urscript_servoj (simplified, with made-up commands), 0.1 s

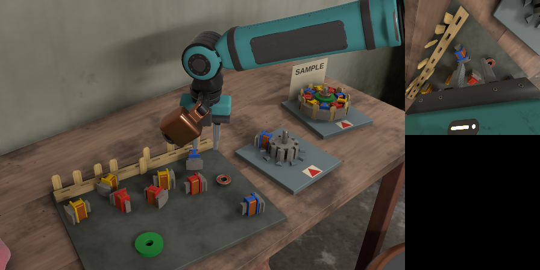R joints 34 9 100 0 70 -103, 622 -378 94, 0 -1 -100, -94 35 0, 37. Camera 855 439 710, -22 -79 -57, -96 26 0
servoj([0.5907, 0.1619, 1.7455, -0.0065, 1.2301, -1.7986])
rq_move(169)

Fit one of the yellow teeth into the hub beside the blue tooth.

servoj([0.5148, 0.2485, 1.6362, 0.0025, 1.2564, -1.8739])
